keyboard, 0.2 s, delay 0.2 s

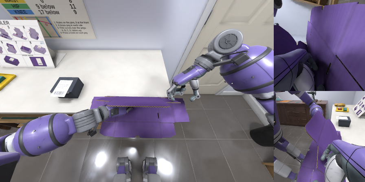R 182 327 175, 8 84 -53, -99 15 8, 36, tips 15 11 113, 15 81 114, 6 44 74, -10 40 66. L -88 488 229, 0 70 72, -100 0 0, 26, tips 15 -18 106, 16 -75 107, 6 -44 74, -10 -40 66. Base. Head 0 56. Camera 491, 0 83 56, 100 0 0

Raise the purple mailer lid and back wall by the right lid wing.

R> d1 r9 w45 i5 l1 L> x2
